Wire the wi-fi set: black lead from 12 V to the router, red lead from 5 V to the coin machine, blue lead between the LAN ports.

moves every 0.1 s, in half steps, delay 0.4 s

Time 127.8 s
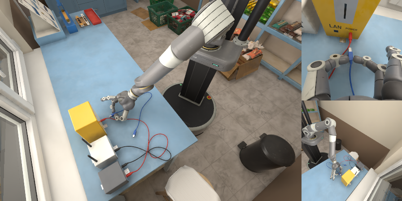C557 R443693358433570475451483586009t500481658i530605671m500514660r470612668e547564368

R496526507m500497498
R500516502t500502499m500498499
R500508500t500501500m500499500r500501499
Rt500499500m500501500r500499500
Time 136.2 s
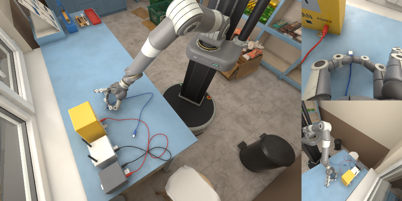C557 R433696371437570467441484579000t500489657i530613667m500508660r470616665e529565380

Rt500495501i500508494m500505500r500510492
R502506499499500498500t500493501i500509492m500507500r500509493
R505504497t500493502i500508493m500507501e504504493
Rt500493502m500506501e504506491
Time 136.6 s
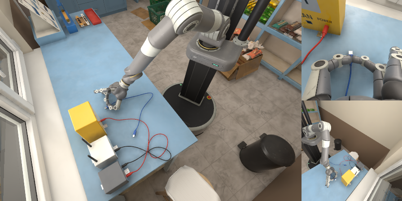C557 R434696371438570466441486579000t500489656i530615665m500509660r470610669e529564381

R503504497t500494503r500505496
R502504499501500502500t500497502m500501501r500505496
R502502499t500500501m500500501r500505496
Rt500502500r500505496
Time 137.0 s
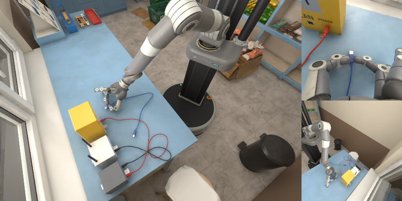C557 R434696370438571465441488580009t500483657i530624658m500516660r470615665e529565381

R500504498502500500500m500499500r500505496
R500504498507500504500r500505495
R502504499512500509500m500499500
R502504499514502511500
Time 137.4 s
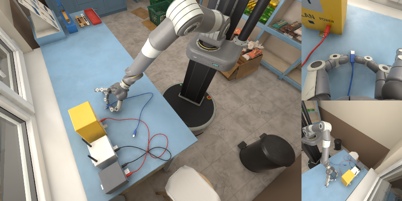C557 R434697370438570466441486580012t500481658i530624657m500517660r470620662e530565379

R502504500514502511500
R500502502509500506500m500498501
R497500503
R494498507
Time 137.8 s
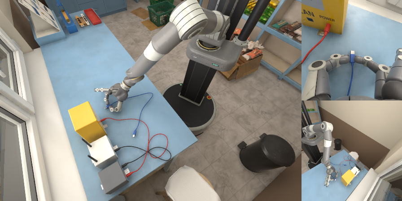C557 R434697370434569471442477578011t500482658i530624657m500516660r470624657e535568373

R496500507
R496500507m500501500
R494500507
R495500505498500500500
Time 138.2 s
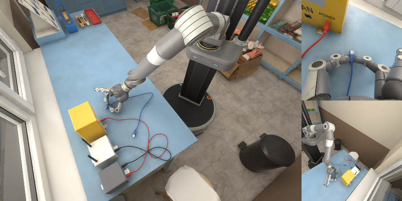C557 R434697370432568474443473577009t500482658i530624657m500514660r470625657e537569371

R497502503495500497500
R497502503
hold
hold
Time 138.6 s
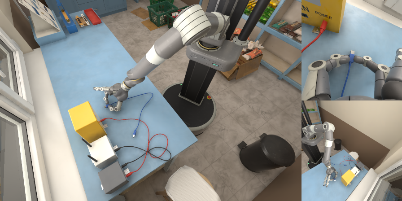C557 R433697372432568473443473577009t500482658i530624657m500515660r470625657e535570372

Rt500501499m500498499
Rt500502499i500496504m500496498r500496503
R500502500i500493506r500495505
R500502502497500497500r500494505
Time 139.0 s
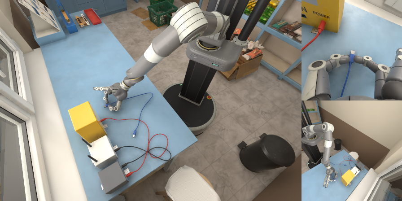C557 R433697372433569472442475578010t500482658i530624657m500515661r470625657e533569374

R497504503491500494500r500494505
R494504507491500494500i500495504r500494505
R496504507493500494500i500495504r500493505
R497504505493500494500
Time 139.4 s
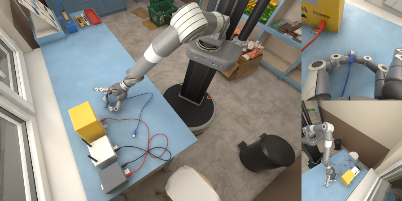C557 R433697372433569471442477578009t500483658i530619662m500515660r470621660e532569375

R496504507495500495500i500498501r500497502
R497504505m500497499r500498501
hold
R500504502498500500500t500502499i500498501
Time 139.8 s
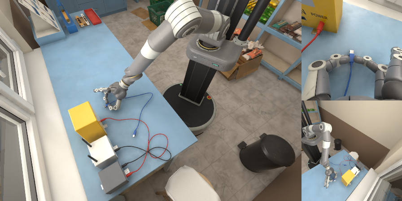C557 R432698373436570467442484580009t500483658i530614666m500515660r470612667e528567380

hold
hold
R498490500t500503498m500496498r500499501
R500474498500500498500t500507496m500489495r500498501e511480505
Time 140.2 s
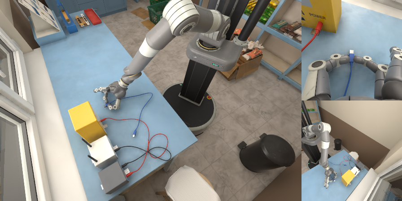C557 R432698374437570467441485580009t500483658i530612666m500515660r470612667e527566382

R506460491t500511493i500495503m500483490r500495503
R515454479499502498500i500492505r500492505
R529458453497506497500t500509495i500492505m500487493r500492505
R542470434495508495500t500507496i500492505m500491495r500492505
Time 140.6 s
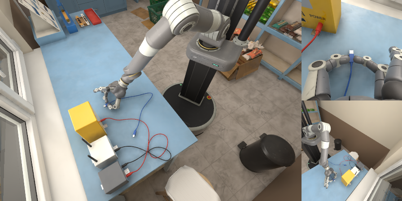C557 R431695374437570467441485580008t500483658i530611667m500514660r470611667e528564382

R551482419495508495500i500492504m500490495r500492504e558480470
R551492419495508495500t500509495m500487493e558492462
R547502419495508495500t500510494i500495502m500485492r500495502e552502463
R539510419497508495500t500512493m500483490
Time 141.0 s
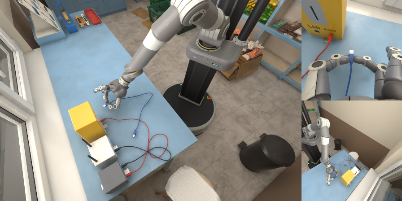C557 R438687365438571467444489582007t500483658i530603673m500514660r470602673e536556382

R516516432497506495500t500513493i500498501m500481489r500498501
R490516446t500514491m500479487
R475514466
R474510478500500500500t500512492i500499500m500481488r500499501
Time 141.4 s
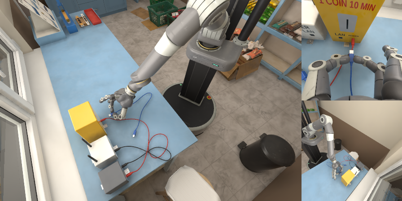C557 R448687347439573469449494586007t500483658i530596676m500514660r470596676e547556374

R481506485t500514491m500479487r500499500
R487504493t500511493i500498501m500484490r500498501
R493502496t500507495i500498501m500489494r500497501
Rt500506496i500499501m500490495r500499500
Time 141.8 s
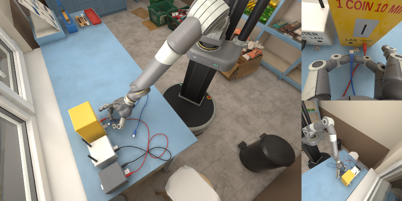C557 R444690338439573469450495586007t500484658i530595676m500514660r470595676e545560372

hold
Ri500501500r500501499
hold
R499500498498502500500
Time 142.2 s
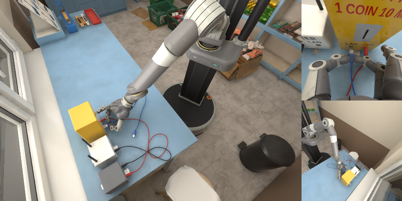C557 R442691337439573469450495586007t500483658i530593677m500514660r470592677e543562372

R495498495
R493498494500502500500
R493500494
R493500494
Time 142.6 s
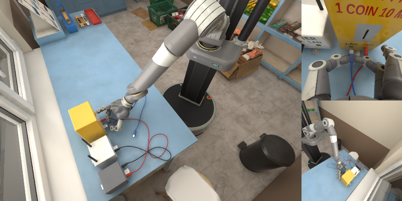C557 R442691337439573469450496587007t500483658i530594677m500514660r470593676e543562372

R493500494
R493500494t500508495m500488493r500501500
R493500496t500509494m500486492
Rt500511494i500499500m500484491
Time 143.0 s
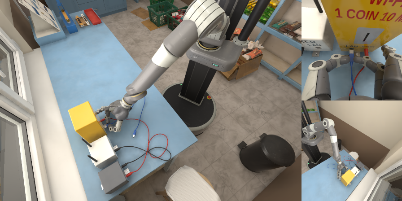C557 R441690335439573469451496587007t500484658i530595677m500514660r470593676e543562371

R499500498t500512493m500482489
R499500498t500513492m500480488
Rt500514491m500479487
hold
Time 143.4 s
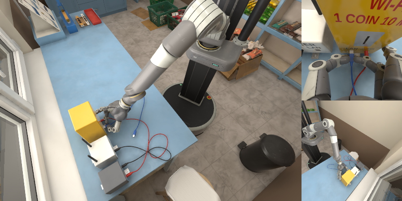C557 R440690335439573470452496587007t500484658i530596676m500514660r470594676e542563372

R495500497
R491500494
R490500491
R490500491
R491500494
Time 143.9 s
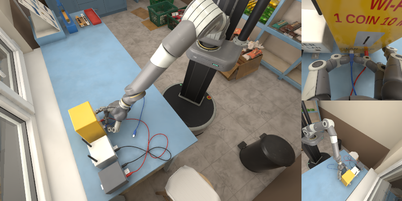C557 R440690335439573469451496587007t500484658i530596675m500514660r470594676e542563372

R493500494
hold
hold
R491500494
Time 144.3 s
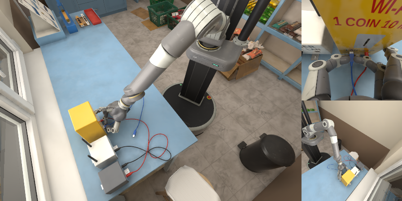C557 R439690334439573470452496587007t500484658i530597675m500514660r470594676e541563372

R490500491
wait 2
R497500497500500500500
R502500500t500510494m500483491
R503500503500500500500t500504498i500499500m500494497
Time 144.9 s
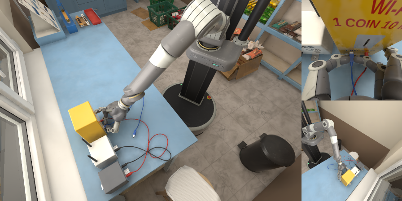C557 R438690334439573470452496588007t500484658i530598675m500514660r470594676e541564372

Rt500499500i500501500m500501500
Rt500498500i500501500m500502500
Rt500496500m500504500
Rt500495500i500499500m500505500
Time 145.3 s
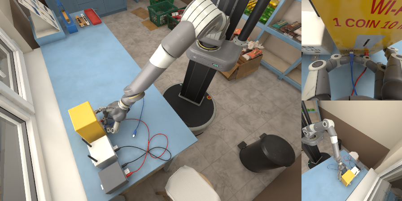C557 R439690334439573470452496588007t500484658i530597675m500514661r470594676e541563372

Ri500512493r500514493
Ri500516490r500517491
Ri500520488r500517490
Ri500515489r500516489
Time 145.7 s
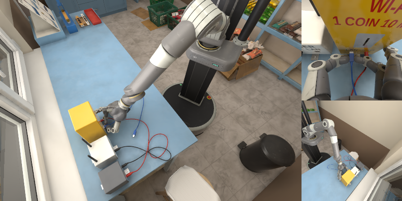C557 R439690334439573470452496588013t500481658i530598675m500517661r470594676e541563372

R502500500502500500500i500510492r500513490
R507504504507502506500i500504496r500511492
R513508507514504511500r500506495
R515508506519504515500
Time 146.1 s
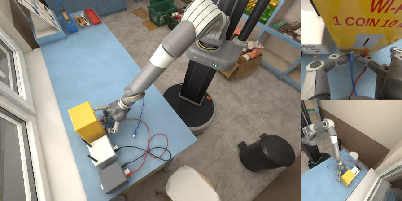C557 R439690334439573470452496588018t500479658i530620662m500519661r470613666e541563372

R513508507519504515500r500501499
R510508509518504512500
R511506507514504509500
R506502501509502506500
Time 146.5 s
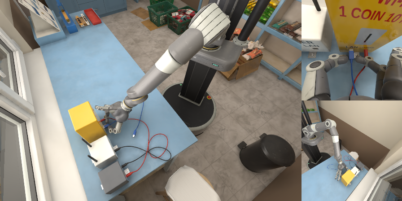C557 R441692336433571478454485588018t500478658i530619662m500520661r470624658e552569363

R501500502
hold
Rt500504500i500506495m500495500
Rt500505500
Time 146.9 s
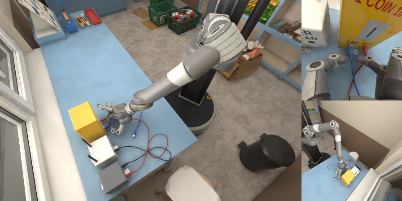C557 R443693337428568486457473586018t500478658i530619662m500520661r470624657e563576355

Rt500505500m500494500
Rt500504500
Rt500500499m500497498
Rt500504497i500498502m500492495r500496504
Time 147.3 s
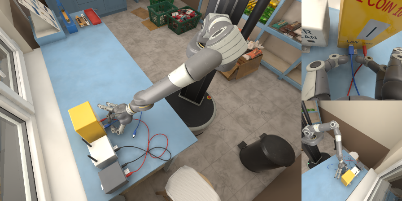C557 R443693337428568486458473586013t500481658i530622660m500516661r470624657e563577355

Rt500507496i500494505m500487493r500493506
R497500497t500507496i500490508m500488494r500493506
R493500496t500505498m500492497r500492506
R491500496t500502500i500492506m500498500r500492506
